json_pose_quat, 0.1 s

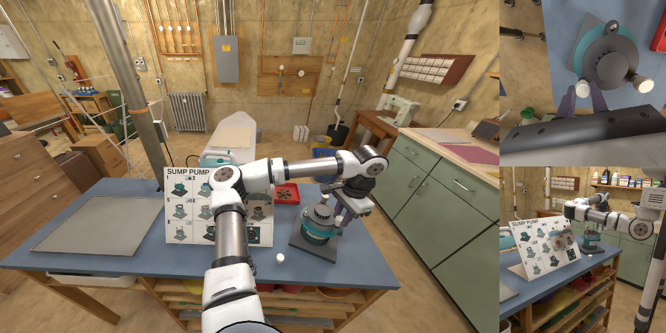R 604 -301 176, -1 0 -100, 97 23 -1, 26. Base. Camera 257 -1 629, 82 -1 -57, -1 -100 0
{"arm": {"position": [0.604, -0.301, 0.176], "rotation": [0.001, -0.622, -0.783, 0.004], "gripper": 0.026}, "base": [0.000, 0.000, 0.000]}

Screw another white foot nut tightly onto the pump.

{"arm": {"position": [0.605, -0.300, 0.174], "rotation": [0.001, -0.622, -0.783, 0.003], "gripper": 0.036}}
